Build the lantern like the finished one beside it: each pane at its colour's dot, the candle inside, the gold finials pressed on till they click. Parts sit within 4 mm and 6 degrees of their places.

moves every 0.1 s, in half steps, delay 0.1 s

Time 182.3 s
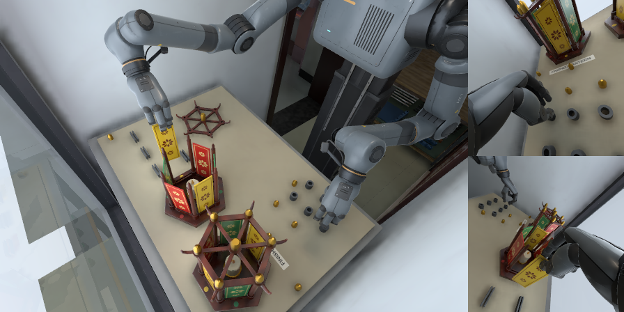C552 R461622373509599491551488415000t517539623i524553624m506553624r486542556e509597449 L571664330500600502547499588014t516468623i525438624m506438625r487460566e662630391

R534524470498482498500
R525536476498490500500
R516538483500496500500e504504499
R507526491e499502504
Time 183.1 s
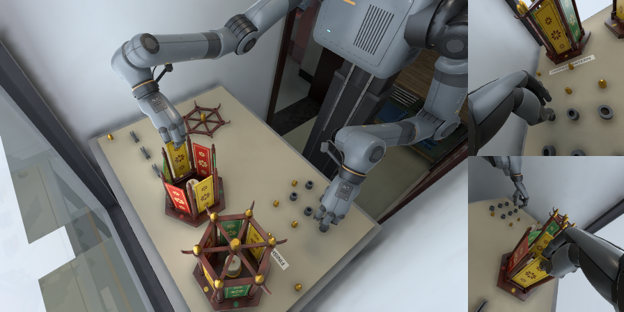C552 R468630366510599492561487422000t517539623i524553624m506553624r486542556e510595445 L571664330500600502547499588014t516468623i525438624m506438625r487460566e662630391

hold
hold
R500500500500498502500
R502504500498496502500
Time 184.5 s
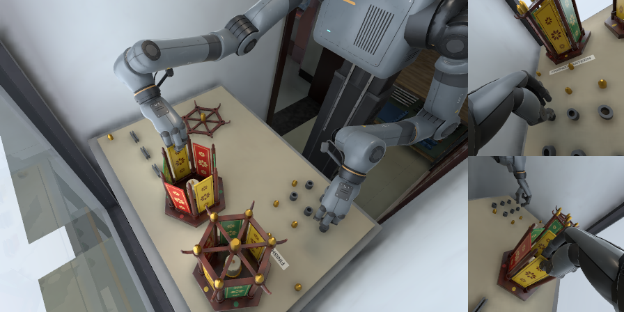C552 R468633366509599491563487424000t517539623i524553624m506553624r486543556e510596445 L571664330500600502547499588014t516468623i525438624m506438625r487460566e662630391

R502510500
R502510500
R500510500t504522491
R500510500
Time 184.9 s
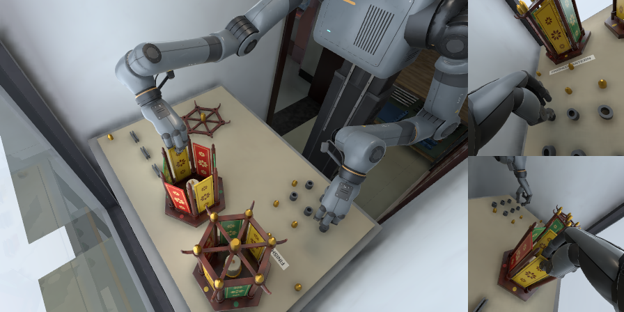C552 R468635366509599491563487424000t517539623i524553624m506553624r486543556e511596445 L571664330500600502547499588014t516468623i525438624m506438625r487460566e662630391

R500510500
R500512500
R500508500
hold
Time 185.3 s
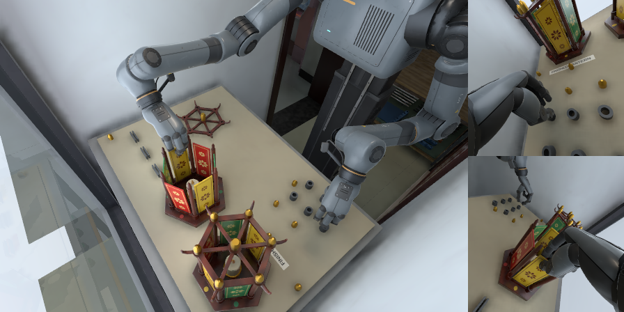C552 R468638366509599491563487424000t517539623i524553624m506552624r486543556e511597444 L571664330500600502547499588014t516468623i525438624m506438625r487460566e662630391

R500500500
hold
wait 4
R500500502500512500500
R500500502500520500500
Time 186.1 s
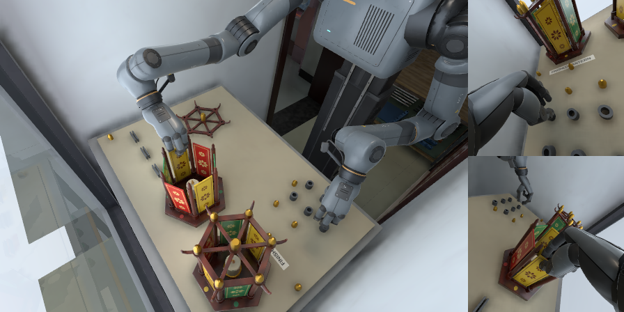C552 R468638366509599491562487423000t517539623i524553624m506553624r486543556e511597444 L571664330500600502547499588014t516468623i525438624m506438625r487460566e662630391

R502500502500514500500
hold
hold
Rt503518493i499490496m500492496
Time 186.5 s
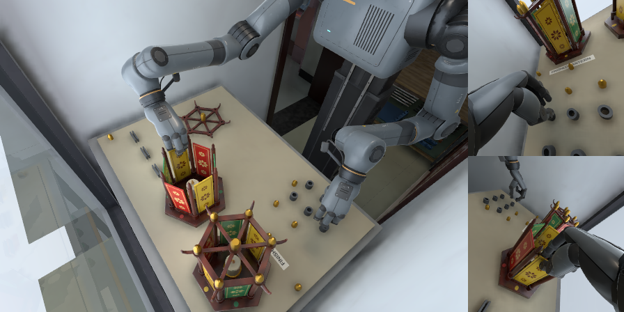C552 R468638366508599490556488418000t516539623i524552624m506553624r486543556e513601447 L571664331500600502547499588014t516468623i525438624m506438625r487460566e662630391

Rt501506498i500497499m500497499
Rt500499500i500501500m500501500
Rt500499500i500501500m500501500
R500502500t500499500i500502500m500502500
Rt500498500i500502500m500502500
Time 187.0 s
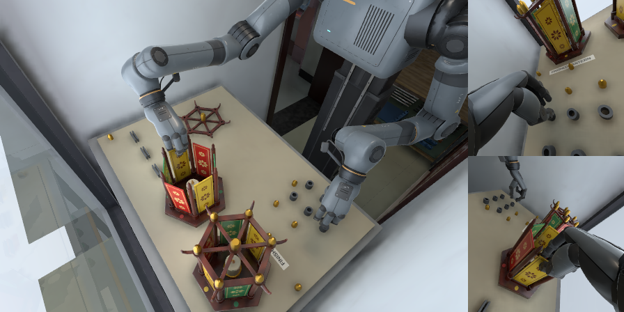C552 R468638366508599490556487418001t516537623i524554625m506554625r486543556e513601447 L571664330500600502547499588014t516468623i525438624m506438625r487460566e662630391

Rt500495500i501507500m500507500r500499502
R500500500t501494500i501507500r500499505
Rt501497500m500505500r500499505
Ri500503500r500499505
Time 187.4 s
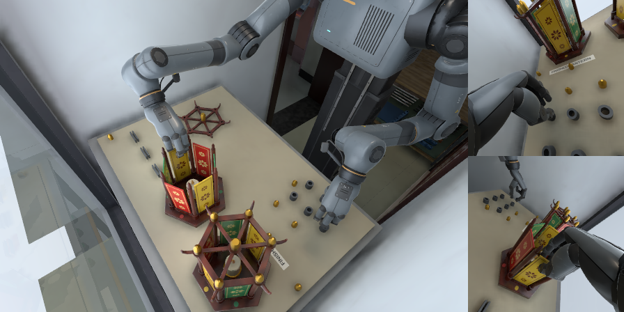C552 R468638366508599490556488418011t516532623i525560624m506560624r487542558e513601447 L571664330500600502547499588014t516468623i525438624m506438625r487460566e662630391

Rr500499505
Rr500499504
Rr500499503
hold
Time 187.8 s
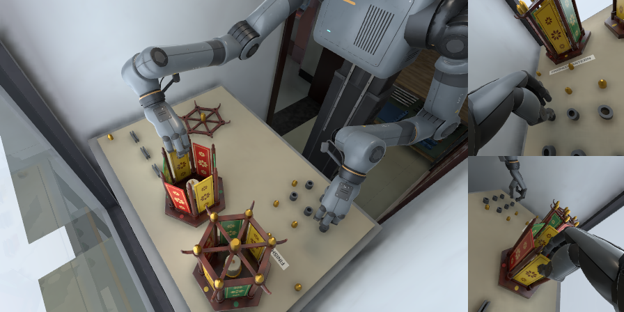C552 R468638366508599490556487418015t517531623i525562624m506562624r487541565e513601447 L571664330500600502547499588014t516468623i525438624m506438625r487460566e662630391

hold
Rt500504500i500496500m500495500
hold
Rt500504500i500496500m500495500
Rt500504500i500495500m500495500
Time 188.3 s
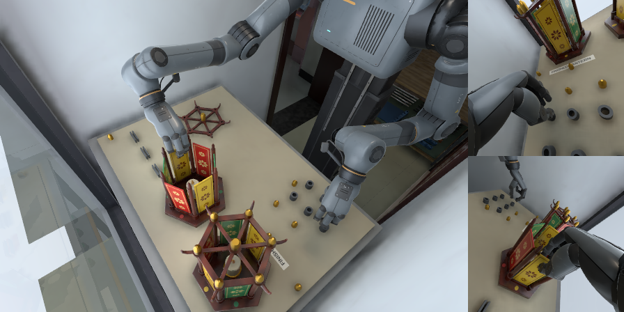C552 R468638366508599490556487418009t517534623i525560625m506559625r487540566e513601447 L571664330500600502547499588014t516468623i525438624m506438625r487460566e662630391

Rt500504500m500495500
Rt500504500i500495500m500495500
Rt500501500i500499500m500499500
Rt501510496i500496498m500495497r500500499
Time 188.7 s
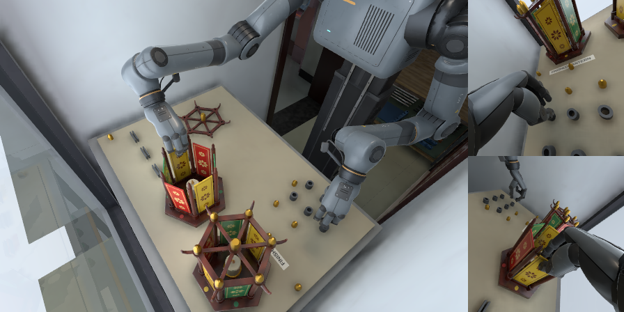C552 R468638366508599490556487418001t517537624i524554625m506554625r487540566e513601447 L571664330500600502547499588014t516468623i525438624m506438625r487460566e662630391

Rt502519492i499492496m500491494r500500497
Rt503525489i499489495m500488493
Rt503523490r500500497
Rm500488493r500500497
Rt502512496i500495498m500494497r500500499
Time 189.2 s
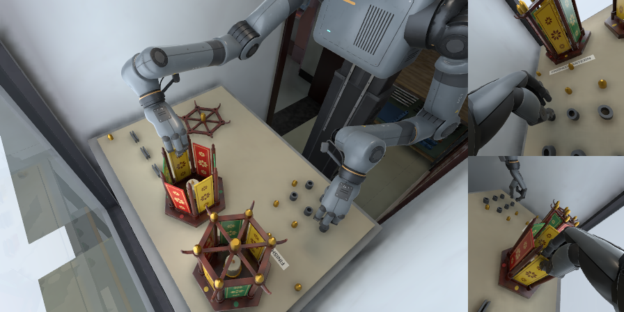C552 R468638366508599490556488418000t517540623i524553624m506554624r487540563e513601447 L571664330500600502547499588014t516468623i525438624m506438625r487460566e662630391

Rt500499500i500499500m500499500r500500502
Ri500501500m500501500r500500502
Rt500499500i500502500m500502500
Rt500499500i500502500m500502500
Rt500498500i500503500m500503500
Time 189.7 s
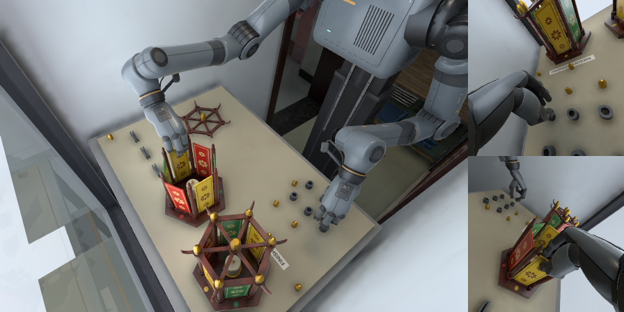C552 R468638366508599490556487418002t516537623i524555624m506556625r487540564e513601447 L571664330500600502547499588014t516468623i525438624m506438625r487460566e662630391

Rt500494500i501505500m500506500r500500501
Rt500495500i501506500r500500502
Rr500500502
Rr500500502
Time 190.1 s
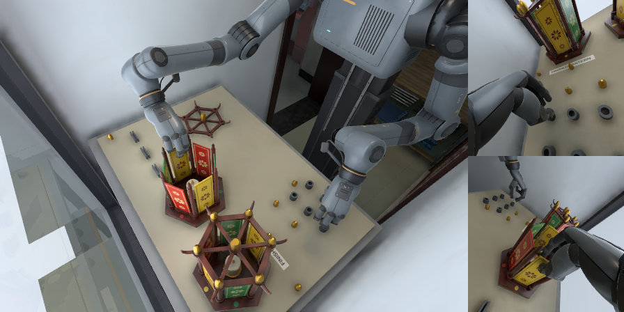C552 R468638366508599490556487418012t516533623i525560624m506561625r487540565e513601447 L571664330500600502547499588014t516468623i525438624m506438625r487460566e662630391

hold
hold
Rt500502501i500499501m500497500
Rt500504501i500497501m500494500
Rt500505500i500496500
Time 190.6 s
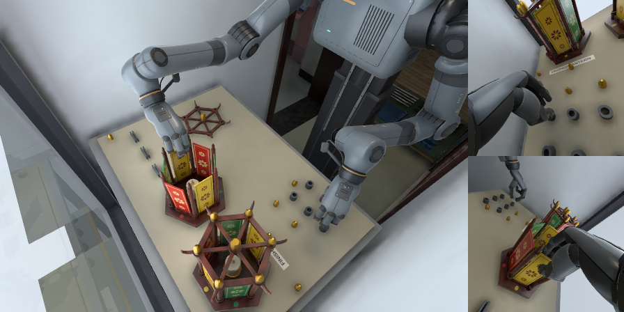C552 R468638366508599490556487418014t516532623i525562624m506562625r487540566e513601447 L571664330500600502547499588014t516468623i525438624m506438625r487460566e662630391

Rt500506500i499494500m500494500
Rt500506500i499494500m500494500
Rt500505500i499494500
Rt501505498i500497499m500497498
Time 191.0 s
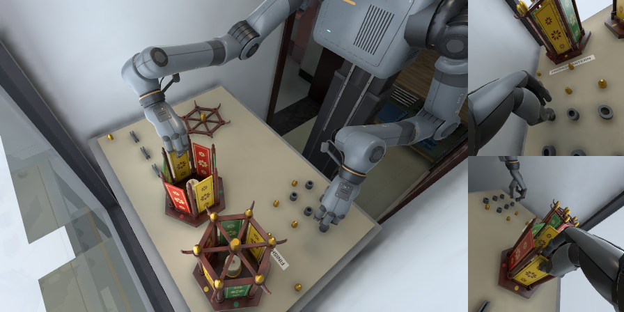C552 R468638366508599490556487418002t516537624i524556625m506555626r487540566e513601447 L571664330500600502547499588014t516468623i525438624m506438625r487460566e662630391

Rt502515494i500494497m500493495r500500498
Rt503524489i499490495m500488493r500500497
Rt504525489i499489495m500487493
Ri499488495m500486493r500500497
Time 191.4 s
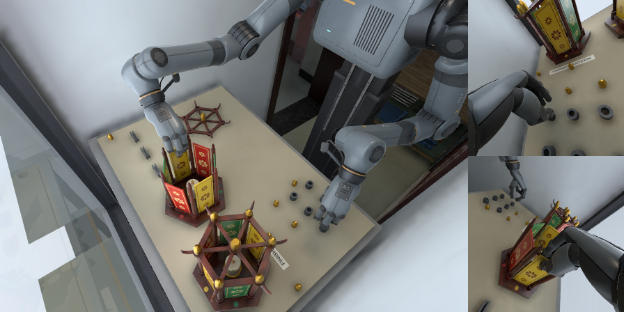C552 R468638366508599490556488418000t516540623i524554624m506554625r487540565e513601447 L571664330500600502547499588014t516468623i525438624m506438625r487460566e662630391

Rt504524489r500500497
Rt503519493i499491497m500490495r500500498
Rt501507498i500497499m500497498r500500501
Rt500499500i500501500m500501500r500500502
Ri500502500m500501500
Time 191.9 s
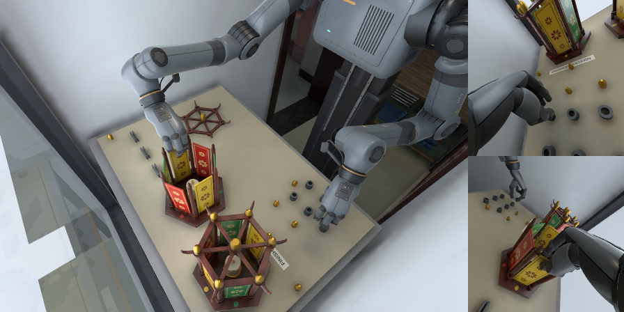C552 R468638366508599490556487418000t516539624i524554625m506555625r487540562e513601447 L571664330500600502547499588014t516468623i525438624m506438625r487460566e662630391

Rt500499500i500502500m500502500
Rt500498500i500502500m500502500
Rt500495500i500505500m500506500r500500501
Rt501494500i501506500r500500502
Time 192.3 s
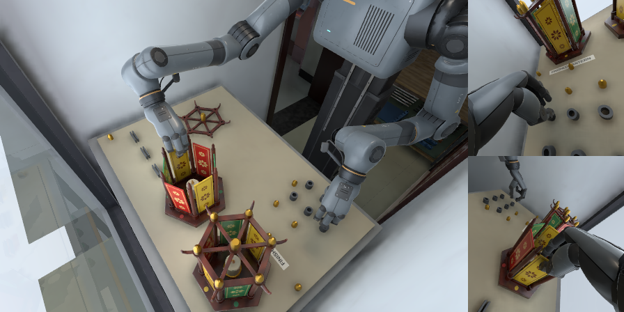C552 R468638366508599490556487418004t516537624i524557625m506557625r487540563e513601447 L571664330500600502547499588014t516468623i525438624m506438625r487460566e662630391

Rm500504499r500500503
hold
hold
hold
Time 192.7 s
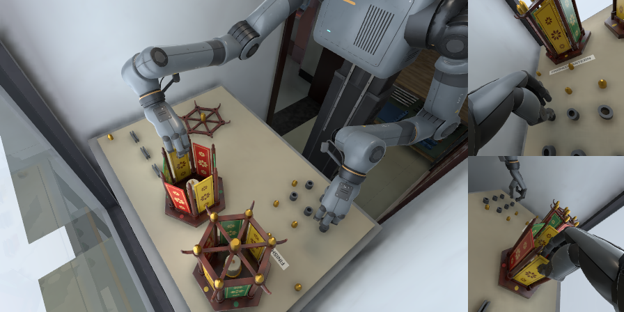C552 R468638366508599490556487418014t517532624i525562625m506562624r487540566e513601447 L571664330500600502547499588014t516468623i525438624m506438625r487460566e662630391

hold
hold
R500482500
R500464500
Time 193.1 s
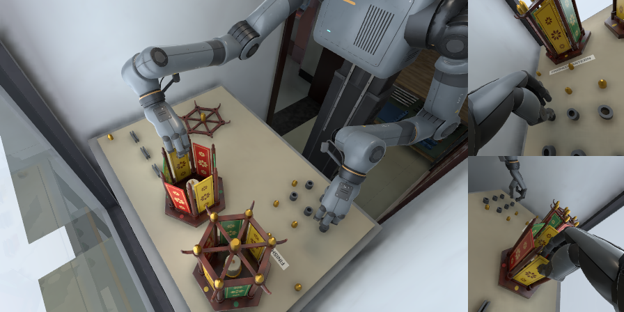C552 R468638366508599490556488418014t517532624i525562625m506562624r487540566e513601447 L571664330500600502547499588014t516468623i525438624m506438625r487460566e662630391

R500454500500502500500
R500458500500504500500
R501466494500512500500
R502476486500522500500
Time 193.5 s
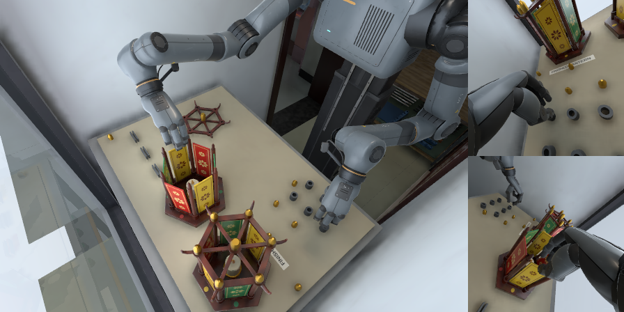C552 R468629366508599490553488416014t517531624i525562625m506562624r487540566e512600447 L571664330500600502547499588014t516468623i525438624m506438625r487460566e662630391

R503486471500530500500e507514505
R504492461502534500500e505510505
R503496455502534500500e508506499
R504498451500534500500e507504495
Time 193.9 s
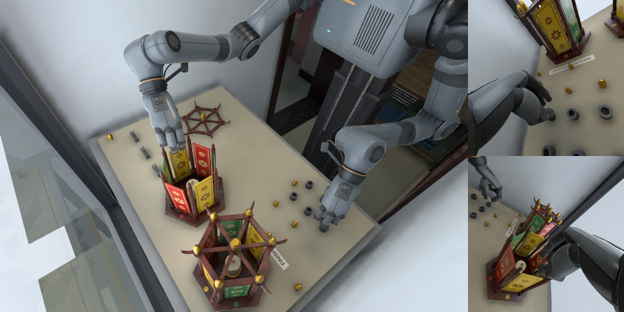C552 R469626360506599490536488407015t517531624i525562625m506562624r487540566e513602448 L571664330500600502547499588014t516468623i525438624m506438625r487460566e662630391

R504500451500536502500e504502497
R504500451502536502500e502498498
R504500451502536502500e499494494
R504500451500536500500e498492490
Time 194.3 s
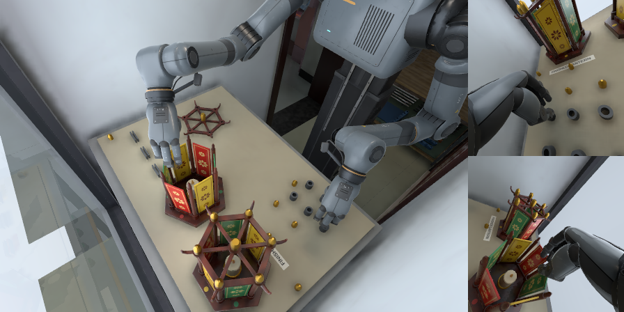C552 R470626348502600490507490401015t517531624i525562625m506562624r487540566e514602447 L571664330500600502547499588014t516468623i525438624m506438625r487460566e662630391

R504500451500536500500e500488488
R505500453500534500500e499484484
R505504457500534500500e501486484
R504508463500532500500e502488486
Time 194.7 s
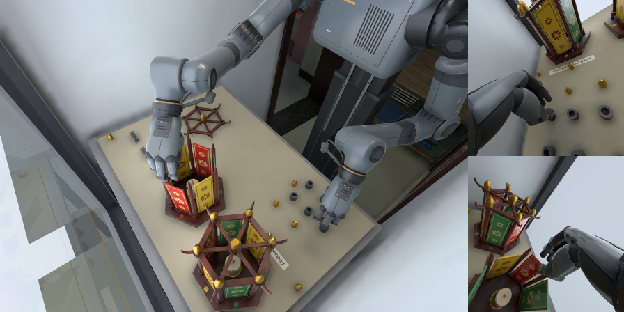C552 R471626338500600491480491402015t517531624i525562625m506562624r487540566e514599444 L571664330500600502547499588014t516468623i525438624m506438625r487460566e662630391

R502512477500526500500e501494492
R500512490500518500500e500498498
R500510498500510500500
hold
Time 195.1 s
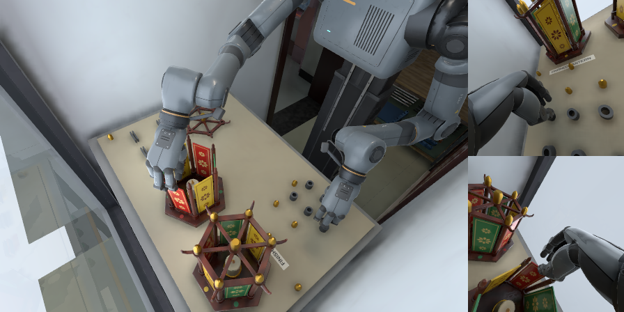C552 R471628333498600492464491407015t517531624i525562625m506562624r487540566e514597441 L571664330500600502547499588014t516468623i525438624m506438625r487460566e662630391

hold
R500500500
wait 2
R500518502
R500536502500498502500e499504506
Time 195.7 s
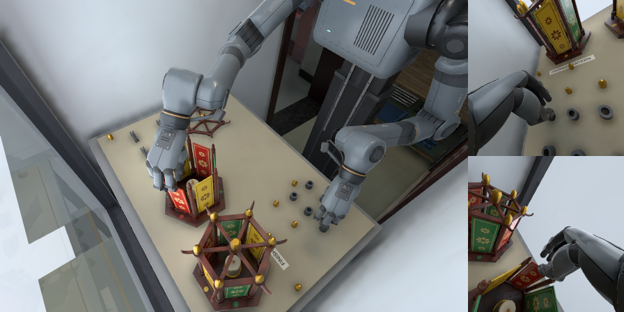C552 R471629333498600491463491408015t517531624i525562625m506562624r487540566e514597441 L571664330500600502547499588014t516468623i525438624m506438625r487460566e662630391

R500544500e493500509
R498536500
R500522500
hold
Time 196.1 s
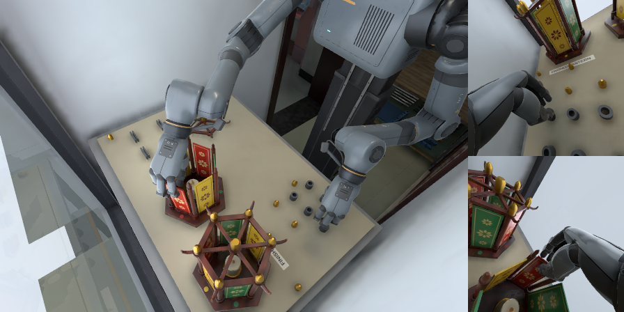C552 R471637333497600492464491407015t517531624i525562625m506562624r487540566e514598443 L571664330500600502547499588014t516468623i525438624m506438625r487460566e662630391

hold
Rt500503500i500497500m500498500
Rt500506500i500495500m500496500
Ri500495500m500496500
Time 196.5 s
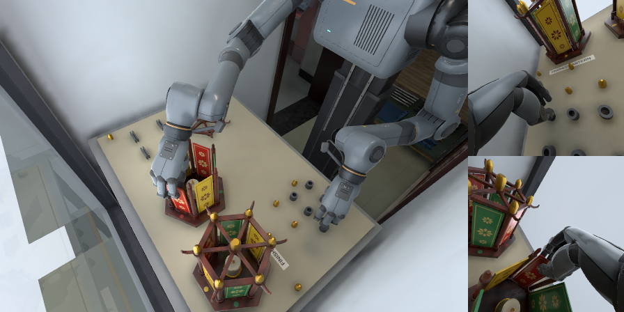C552 R471638333497600492464491407012t517533624i525561625m506561624r487540566e514598442 L571664330500600502547499588014t516468623i525438624m506438625r487460566e662630391

Rt500505500i499495500m500496500
Rt500505500i499495500m500496500
Rt500505500i499494500m500495500
R500500502t500500499i500499499m500495500
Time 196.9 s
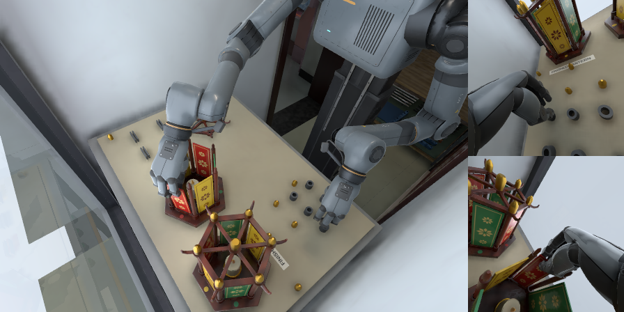C552 R471638333497600492464491407001t517538624i524556625m506556624r487540566e514598442 L571664330500600502547499588014t516468623i525438624m506438625r487460566e662630391

R501500506t500502499i500497499m500499500
R504502510t501513496i499493498m500497498r500500499
R504500512t503523492i499489496m500493496r500500497
R504500510t504528488i499485494m500489494
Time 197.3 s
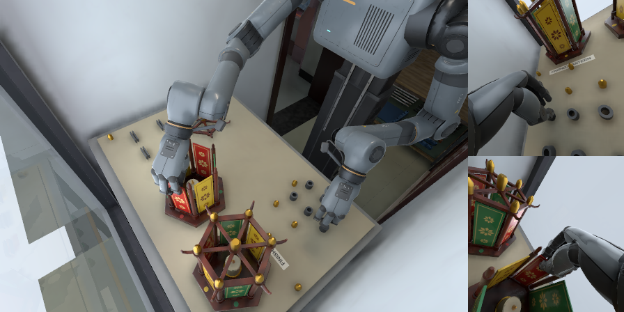C552 R472638334497600492464491407000t516539624i524554625m506555625r487540566e514599444 L571664330500600502547499588014t516468623i525438624m506438625r487460566e662630391

R503500506t504526488i499485493r500500497
Ri499484493m500488493r500500497
Rr500500497
Rr500500497
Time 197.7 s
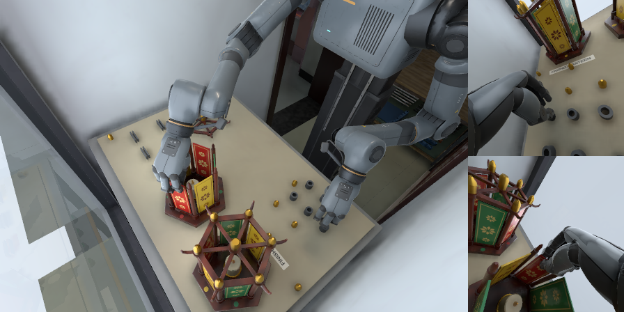C552 R472638336497600492464491407000t516541623i524554625m506554624r487540562e513601445 L571664330500600502547499588014t516468623i525438624m506438625r487460566e662630391

R500500500500502500500
R500500500500512500500m500489494r500501497
R500500500500520500500
R502500500500514500500
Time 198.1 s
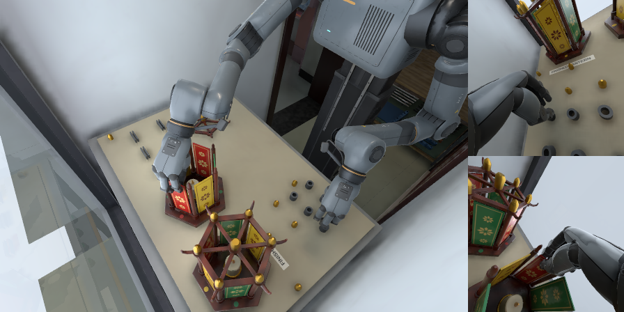C552 R472638335497600492458491410000t516541623i524554625m506555624r487541558e514601445 L571664330500600502547499588014t516468623i525438624m506438625r487460566e662630391

Rr500501499
hold
Rt504520492i499489495m500491495
Rt501507498i500496499m500497499
Rt500499500i500501500m500501500r500499500
Rt500499500i500501500m500501500
Rt500499500i500502500m500502500
Rt500498500i500502500m500502500
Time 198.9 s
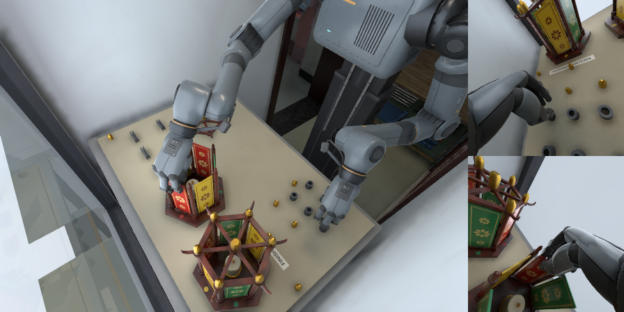C552 R472638335497600492455491411001t516538624i524556625m506557625r487541557e515602445 L571664330500600502547499588014t516468623i525438624m506438625r487460566e662630391

Rt500494500i501506500m500505500r500500502
Rt501493500i501507500m500506500r500499505
Rm500503500r500500506
Ri500502500m500501500r500499506
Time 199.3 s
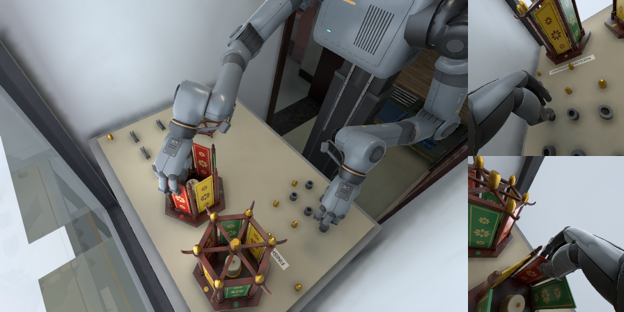C552 R472638335497600492455491411013t516533624i525562625m506562625r487540560e515602445 L571664330500600502547499588014t516468623i525438624m506438625r487460566e662630391

Rr500500505
hold
hold
hold
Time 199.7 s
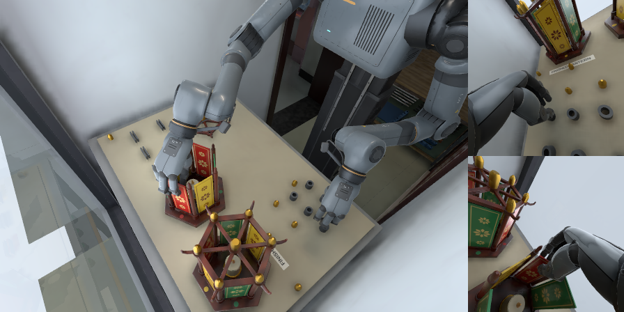C552 R472638335497600492455491411015t517531624i525563625m506562625r487540566e515602445 L571664330500600502547499588014t516468623i525438624m506438625r487460566e662630391

hold
hold
R500480500
R500458500
